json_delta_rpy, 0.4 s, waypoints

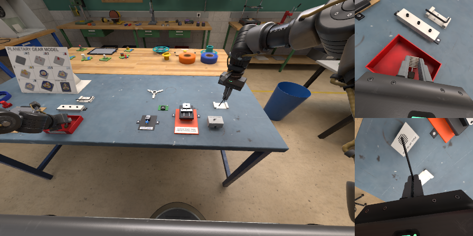R 644 -243 131, 0 0 -100, 58 82 0, 3. L 544 631 30, 65 30 -70, 41 -91 0, 23. Base. Head 1 48. Camera 129 2 522, 67 2 -74, 3 -100 0

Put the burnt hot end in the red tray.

{"right": {"position": {"x": 0.0, "y": -0.2, "z": 0.0}, "grip": 0.00}, "left": {"position": {"x": 0.0, "y": -0.8, "z": -4.0}, "rotation": {"roll": 0.0, "pitch": -0.1, "yaw": 0.4}, "grip": 0.32}}
